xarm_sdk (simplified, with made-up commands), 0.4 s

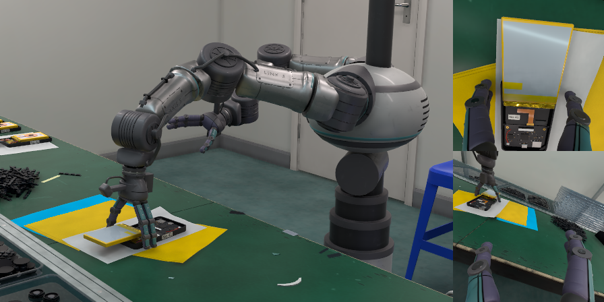R 331 187 852, 42 87 -24, 86 -30 41, 83, tips 0 -50 96, 8 49 97, -8 49 97. L 283 525 766, 6 9 -99, 94 -35 2, 83, tips 0 50 95, 8 -49 97, -8 -49 97. Camera -249 1471 1183, 35 -90 -25, -93 -36 1
right.set_servo_cartesian([331.3, 186.8, 851.8, 120.9, -61.6, 126.7])
right.set_gripper_position(850)
right.move_thumb(0.0, -50.5, 95.7)
right.move_index(7.6, 49.0, 96.8)
right.move_middle(-7.6, 49.0, 96.8)
left.set_servo_cartesian([282.8, 525.1, 765.6, 178.9, -6.2, 69.5])
left.set_gripper_position(850)
left.move_thumb(0.0, 50.5, 95.5)
left.move_index(7.6, -49.0, 96.8)
left.move_middle(-7.6, -49.1, 96.9)

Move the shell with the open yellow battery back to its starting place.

right.set_servo_cartesian([331.3, 186.6, 851.8, 120.8, -61.6, 126.7])
right.move_index(7.6, 49.0, 96.9)
right.move_middle(-7.6, 49.0, 96.9)
left.set_servo_cartesian([273.5, 519.8, 818.1, 178.9, -6.2, 69.5])
left.move_thumb(0.0, 50.4, 95.5)
left.move_index(7.6, -49.0, 96.9)
left.move_middle(-7.6, -49.0, 97.0)
